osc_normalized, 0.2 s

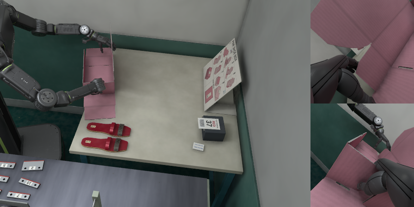R 521 -105 831, -8 21 -97, 16 97 20, 0, tips 11 38 103, 18 45 106, 3 49 106, -11 39 102, -23 41 92. L 647 242 860, 37 -22 -90, -78 46 -43, 81, tips 13 11 103, 18 -89 104, 3 -90 105, -11 -90 102, -24 -88 86. Base. Camera 477 -1431 2045, 22 67 -71, 97 -25 6

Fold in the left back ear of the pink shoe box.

[0.000, 0.000, 0.000, 0.000, 0.000, 0.000, 1.00, 0.000, 0.000, 0.000, 0.000, 0.000, 0.000, 0.000, 0.000, 0.000, 0.000, 0.000, 0.000, 0.000, 0.000, 0.000, -0.210, -0.053, 0.005, 0.000, 0.000, 0.000, -1.00, 0.000, 0.000, 0.000, 0.000, 0.000, 0.000, 0.000, 0.000, 0.000, 0.000, 0.000, 0.000, 0.000, 0.000, 0.000, 0.000, 0.000, 0.000]
